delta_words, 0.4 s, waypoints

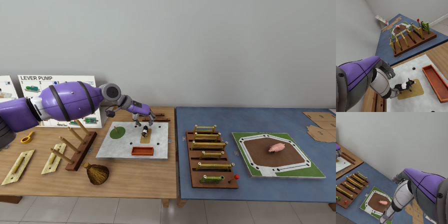R 401 78 118, 0 100 0, 0 0 100, 96, tips 15 -12 123, 21 106 124, 4 106 125, -13 107 122. L -118 442 364, 1 100 0, -97 1 -22, 36, tips 15 -21 125, 24 -72 125, 7 -72 125, -10 -40 66. Base. Head 0 45. Camera 549, 0 70 71, 100 0 0

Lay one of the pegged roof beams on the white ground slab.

R right 0 L right 1 down 8 away 56 ccw 26 open 1t500500500i500500500m500501500r499500500 B500500500
